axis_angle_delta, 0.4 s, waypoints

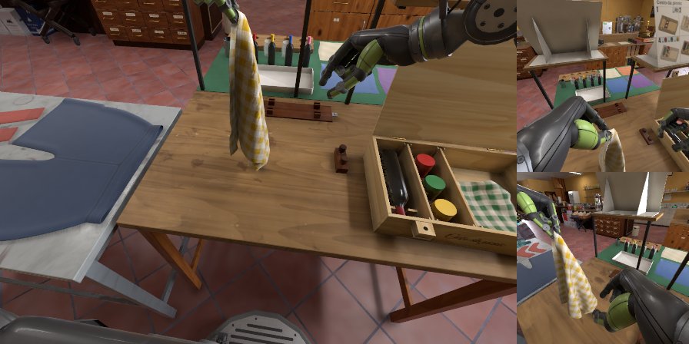R 509 -65 314, -18 59 -78, 94 34 4, 13, tips 15 27 125, 15 66 125, 7 43 74, -10 40 66, -22 39 59. L 544 119 415, 0 -58 -82, -100 1 0, 0, tips 14 -39 125, 17 -52 126, 6 -45 63, -10 -43 56, -22 -42 51. Base. Head 8 50. Camera 99 11 533, 63 9 -77, 14 -99 0

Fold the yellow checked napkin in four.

right position: 0.1 -1.8 -3.8; rotation: 0.73 0.34 -0.59 10.5; gripper: 1.2; thumb: 0.0 0.0 0.0; index: 0.0 -0.1 0.0; middle: 0.0 0.0 0.0; ring: 0.0 0.0 0.0; little: 0.0 0.0 0.0
left position: -0.3 -0.2 1.4; rotation: 1.00 0.02 0.01 3.9; thumb: 0.3 -2.0 -0.7; index: 0.4 1.8 -0.8; middle: 0.0 0.0 0.1; ring: 0.0 0.0 0.0; little: 0.1 0.1 0.1
base: 0.0 0.0 0.0
head: 0.1 0.0
